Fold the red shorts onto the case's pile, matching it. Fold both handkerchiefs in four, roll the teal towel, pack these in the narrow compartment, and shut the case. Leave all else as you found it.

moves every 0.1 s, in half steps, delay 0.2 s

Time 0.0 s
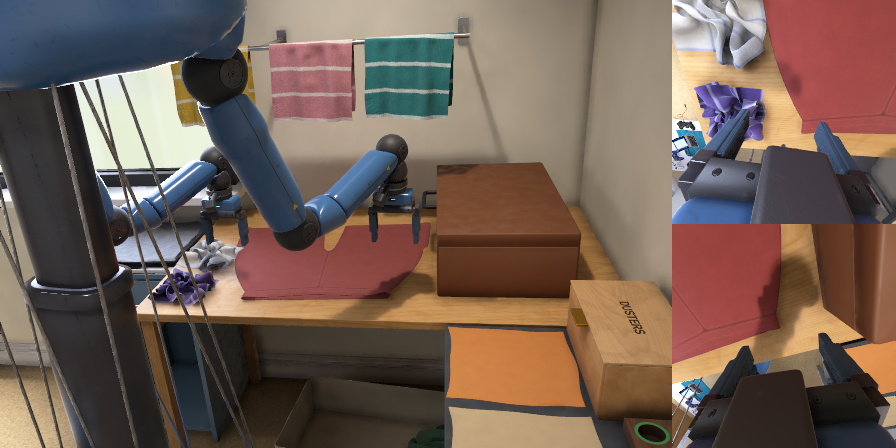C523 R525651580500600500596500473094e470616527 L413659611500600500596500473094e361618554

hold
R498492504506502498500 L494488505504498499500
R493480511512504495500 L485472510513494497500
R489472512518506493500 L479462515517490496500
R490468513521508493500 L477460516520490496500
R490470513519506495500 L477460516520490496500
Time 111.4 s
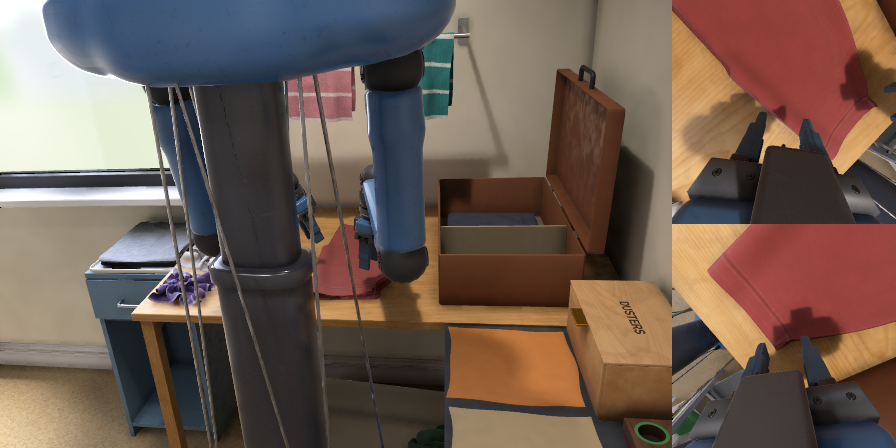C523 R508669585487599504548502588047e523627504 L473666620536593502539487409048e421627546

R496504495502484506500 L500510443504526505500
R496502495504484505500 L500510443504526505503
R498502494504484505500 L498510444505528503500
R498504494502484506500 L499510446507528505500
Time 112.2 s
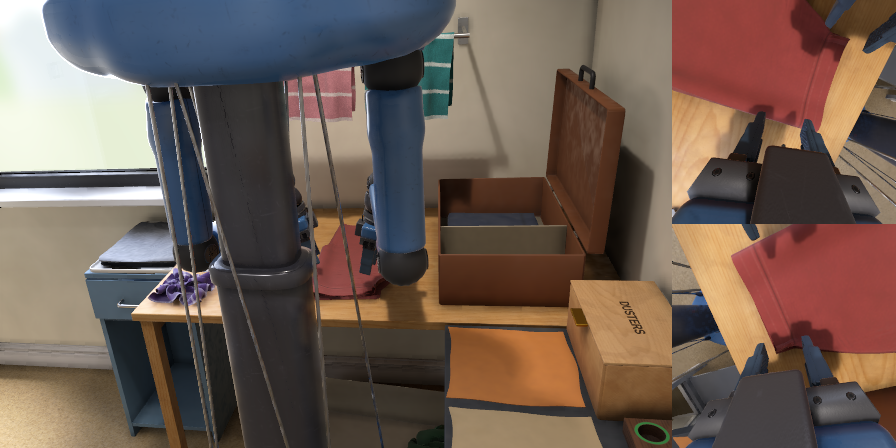C523 R507671583478597505525501597050e523626501 L473670595529596497498498400051e412627530

R499502496501492504500 L500506469503516503500
R499500498501496502500
L500500500
hold
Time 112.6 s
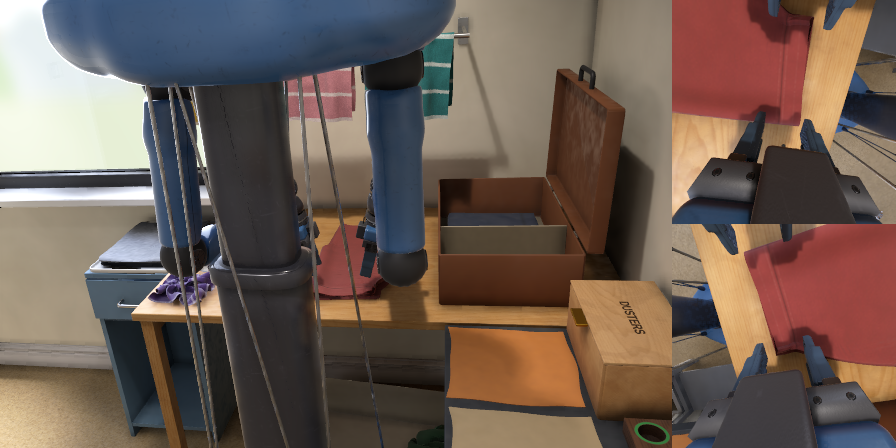C523 R506672582474597504516500599053e522626500 L473672586525597496484500401051e409626527

hold
hold
R496516498503498500500 L503516495503498497500
R491534495504496502500 L504534489505494496500
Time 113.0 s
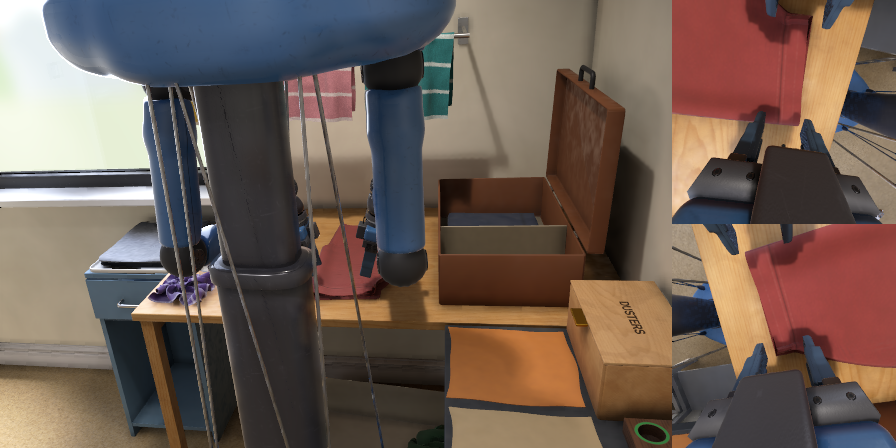C523 R506672582474597504516500599053e522626500 L472672586525597495484500401051e409626527

R489540493504494502500 L503542487505494496500
R489540493504494502500 L504540489505494496500
R489540493507494502500 L504540486505494496500
R491536495507494502500 L504538489506494495500
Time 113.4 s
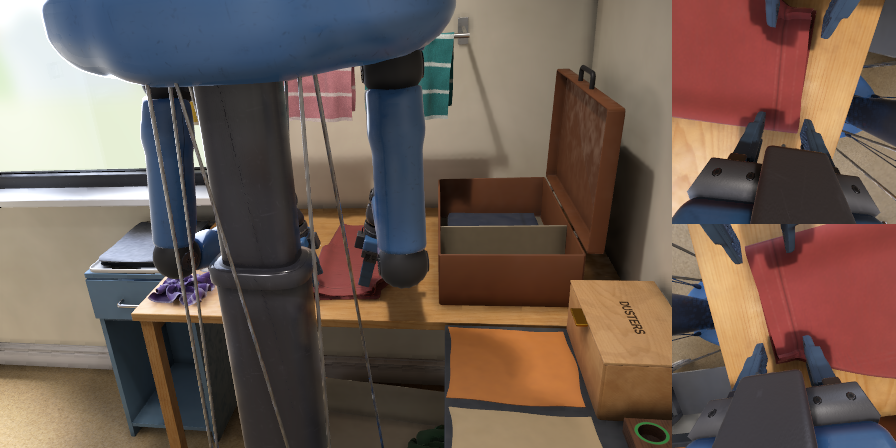C523 R504681581473596507512496599053e523626497 L474681584528596500488504401051e406626523

R495522497 L502522493
hold
L500500500
hold
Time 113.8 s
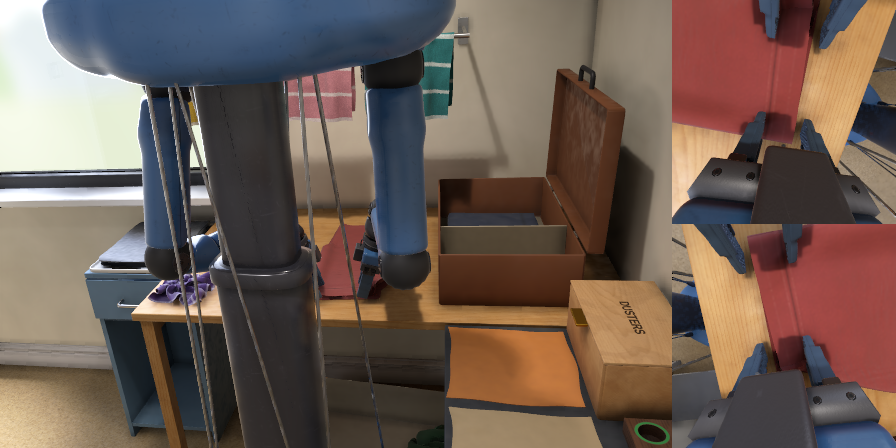C523 R503685580472596508509494599053e523625496 L474685582530595503490506401051e403625521

hold
R499500498 L500500500
R497502500 L500502500
R498504501
L501502502
hold
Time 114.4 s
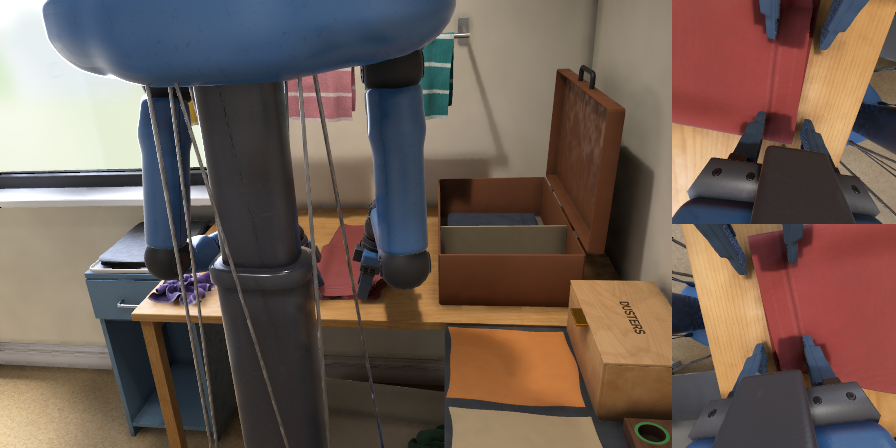C523 R503686580472596508509494599053e523625496 L474686582530595503491506401051e403625521

R500500500 L502502499
R499502498
hold
R500502500 L500502500
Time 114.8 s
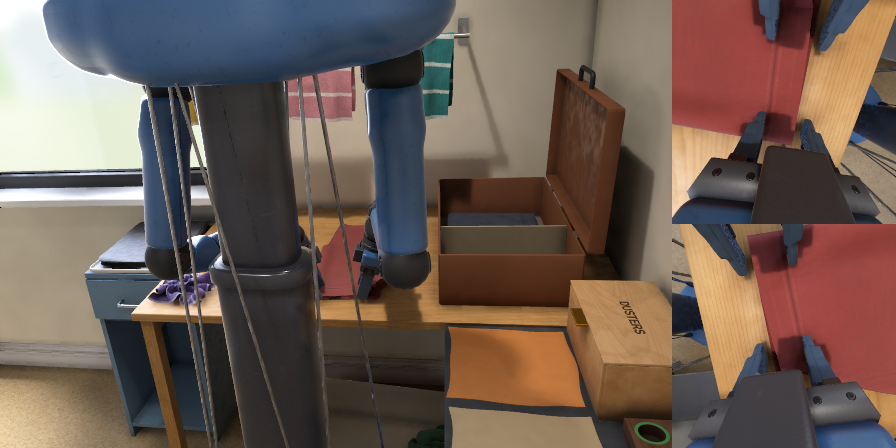C523 R502686580472596508510494599053e523625496 L474686582530595503490506401051e403625521

hold
R500502500
L500502500
hold
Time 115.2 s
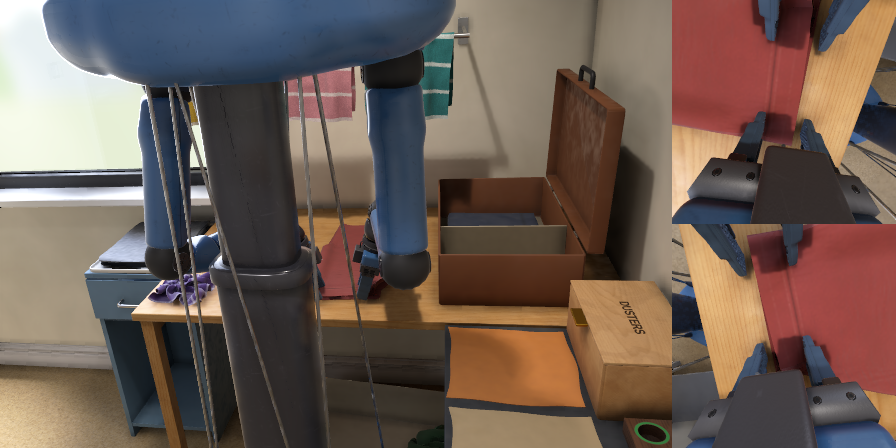C523 R502686580472596508510494599053e523625496 L474686582530595503490506401051e403625521

hold
R498502501
hold
R500500500
